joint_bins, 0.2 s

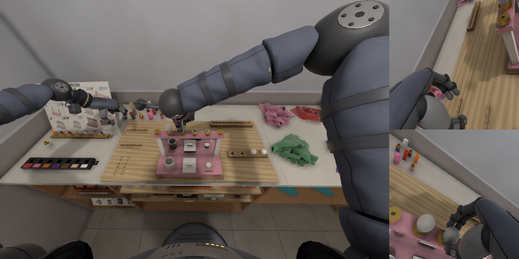R joints 118 3 -115 105 76 -72 112, 493 55 1066, 0 0 -100, 99 -13 0, 22, tips 14 29 124, 24 64 125, 7 66 125, -10 43 56, -22 42 51. L joints 106 68 -115 88 121 -50 -43, 563 358 1034, 1 0 -100, -64 77 0, 35, tips 16 -22 124, 23 -72 125, 6 -72 125, -10 -40 66, -21 -39 59. Torso joints 746. Base. Head 0 48. Camera 129 1 1455, 67 0 -74, 0 -100 0

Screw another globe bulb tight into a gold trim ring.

121 114 134 108 146 94 167 18 128 128 128 128 128 128 128 128 128 128 128 128 128 128 128 128 128 128 128 128 128 128 93 128 128 128 128 128 128 128 128 128 128 128 128 128 128 128 128 128 128 128 128 128
